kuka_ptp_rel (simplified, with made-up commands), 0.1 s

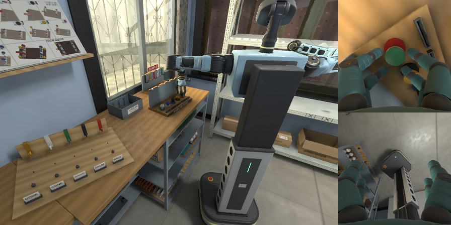R joints 122 84 -110 132 -80 97 1, 347 -301 271, 0 0 -100, -68 -73 0, 112, tips 19 -66 131, 19 66 131, -19 66 131, -19 -66 131. L joints 76 69 -99 84 -93 68 -138, 472 430 64, 0 0 -100, -90 -43 0, 41, tips 19 29 131, 19 -28 131, -19 -21 130, -19 20 130. Torso joints 823. Base. Camera -874 420 676, 85 7 -52, 9 -100 0

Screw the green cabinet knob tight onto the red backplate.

R: PTP_REL {A1 -0.06, A2 -0.01, A3 -0.05, A4 -0.01, A5 -0.07, A6 -0.07, A7 -0.02}
L: PTP_REL {A1 -0.22, A2 0.25, A3 0.14, A4 0.71, A5 -0.31, A6 0.01, A7 12.72}
L: GRIP(37.7)
L: SET_middle({middle_x 0.0, middle_y -1.8, middle_z -0.2})
L: SET_ring({ring_x 0.0, ring_y 1.3, ring_z -0.2})
